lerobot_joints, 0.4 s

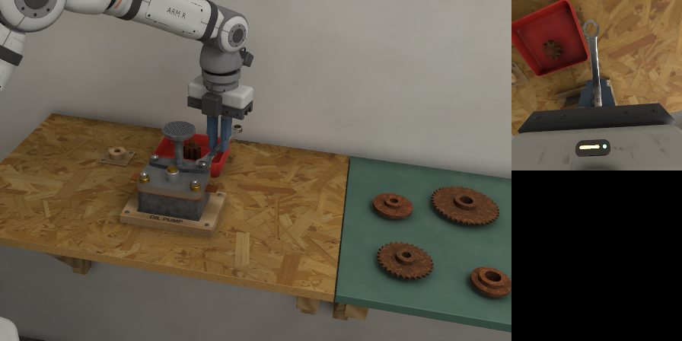R joints 25 30 86 0 64 -22, 586 -251 103, -1 0 -100, -6 -100 0, 13. Torso joints 358. Camera -359 -632 685, 81 26 -53, 34 -94 6
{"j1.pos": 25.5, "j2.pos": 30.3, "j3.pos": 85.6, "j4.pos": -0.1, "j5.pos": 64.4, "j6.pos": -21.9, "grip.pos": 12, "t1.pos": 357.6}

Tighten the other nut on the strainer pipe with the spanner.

{"j1.pos": 27.7, "j2.pos": 30.9, "j3.pos": 84.4, "j4.pos": -0.3, "j5.pos": 64.8, "j6.pos": -4.8, "grip.pos": 0, "t1.pos": 357.7}
